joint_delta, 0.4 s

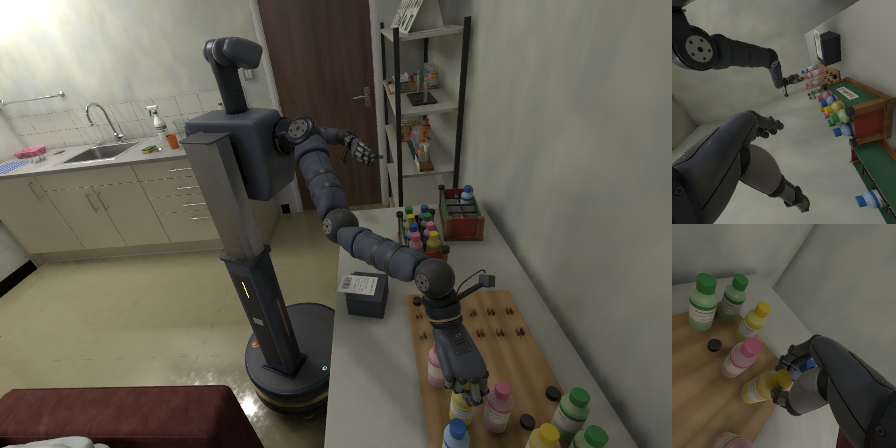R joints -51 34 125 45 11 -64 25, -369 -768 946, 0 0 -100, -78 -63 0, 21, tips 15 29 124, 24 65 125, 6 65 125, -10 41 58, -21 40 53. L joints 74 -13 -95 54 -14 59 11, 386 -333 1074, -4 -96 -28, 98 1 -18, 96, tips 15 12 123, 21 -106 124, 4 -106 125, -13 -107 122, -28 -104 102. Torso joints 773. Base. Camera -756 -765 1572, 73 42 -54, 42 -90 -13

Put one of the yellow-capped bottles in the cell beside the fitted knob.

R446509550595518369482485t501516496i499491498m500492497r500500498l500501498 L500501500501500500500500 B500500500
